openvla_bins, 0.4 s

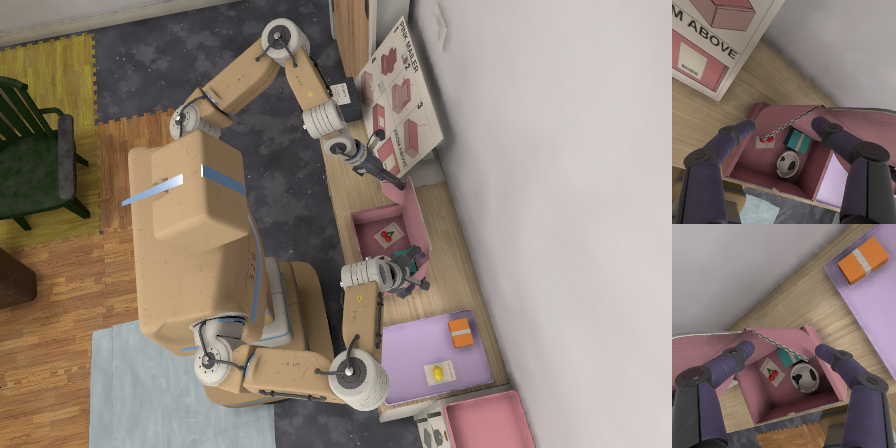R 197 115 1349, 51 1 86, -28 95 15, 63, tips 0 -39 146, 0 40 146. L 143 -112 1442, 61 38 70, 59 38 -71, 58, tips 0 37 146, 0 -38 147. Base. Camera 1506, -5 -38 -92

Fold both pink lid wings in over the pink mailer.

128 138 107 165 89 177 118 128 128 128 128 127 128 119 101 124 71 84 111 117 128 128 128 128 128 128 128 128 128
